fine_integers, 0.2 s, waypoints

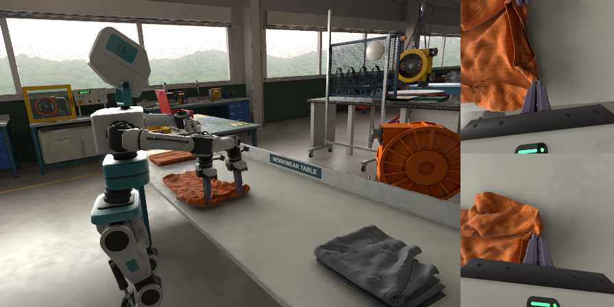R 571 -76 855, 12 8 -99, 29 -96 -5, 3. L 390 -130 855, -1 4 -100, 29 -96 -5, 3. Base. Camera 145 -1419 1417, 27 93 -25, 96 -29 -5
57104,-7572,85496,-30367,-4455,-2011,345,38969,-13019,85528,-30637,-4478,103,330,0,0,0

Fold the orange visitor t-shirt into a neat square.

57269,-8060,84497,-30544,-4503,-2102,0,39035,-13501,84529,-30823,-4506,24,538,-1,0,-3
